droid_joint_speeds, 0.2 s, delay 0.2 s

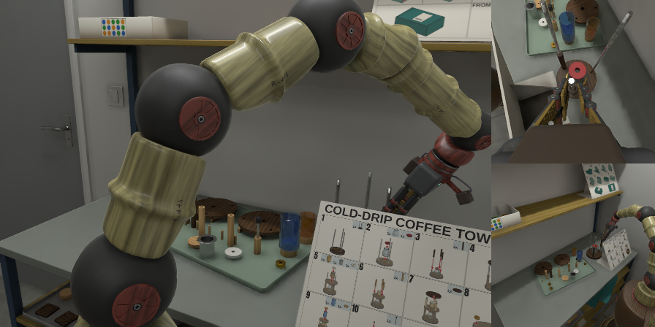R joints 51 21 32 66 30 73 -121, 529 -405 1018, 28 42 -86, 84 -54 1, 19. Torso joints 185. Base. Camera -361 -225 1397, 94 17 -28, 19 -98 2

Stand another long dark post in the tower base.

[0.00, 0.09, 0.07, 0.00, 0.03, -0.13, -0.09, 0.93, 0.000, 0.000, 0.000, 0.00]
